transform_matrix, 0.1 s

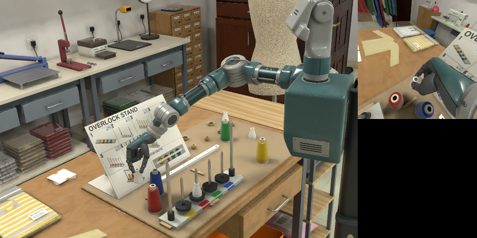R 625 138 157, -15 40 -90, 93 38 1, 5, tips 16 33 124, 16 60 125, 7 45 62, -10 42 56, -22 42 51. Base. Camera -174 1250 941, 44 -80 -40, -89 -46 -6
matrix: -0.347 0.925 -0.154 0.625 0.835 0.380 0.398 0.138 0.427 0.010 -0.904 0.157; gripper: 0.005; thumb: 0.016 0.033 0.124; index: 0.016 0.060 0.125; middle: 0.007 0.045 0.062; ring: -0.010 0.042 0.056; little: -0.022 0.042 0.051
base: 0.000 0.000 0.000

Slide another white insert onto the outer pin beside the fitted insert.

matrix: -0.430 0.880 -0.201 0.585 0.796 0.474 0.376 0.125 0.426 0.001 -0.905 0.187; gripper: 0.000; thumb: 0.017 0.046 0.120; index: 0.017 0.048 0.121; middle: 0.006 0.045 0.062; ring: -0.011 0.043 0.056
